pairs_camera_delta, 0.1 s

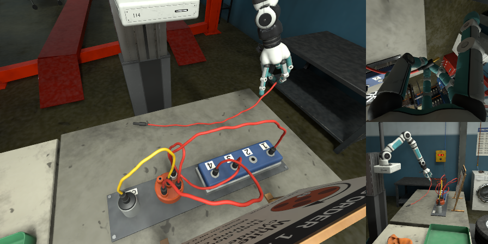R 394 -176 735, 43 73 53, 68 13 -72, 10, tips 0 -12 144, 100 -33 140, 7 11 144, -8 11 144, -95 -31 143. Base. Camera 637, 2 -66 -75

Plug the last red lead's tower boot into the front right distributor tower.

position x=-4 y=+3 z=-13 rotation rx=-2.5 ry=-0.6 rz=-0.8 grip=-10 thumb thumb_x=+0 thumb_y=+19 thumb_z=-13 index index_x=+1 index_y=+0 index_z=+0 middle middle_x=-10 middle_y=-16 middle_z=-12 ring ring_x=+11 ring_y=-16 ring_z=-12 little little_x=+0 little_y=+0 little_z=+0 | base forward=+0 left=+0 turn_left=+0.0
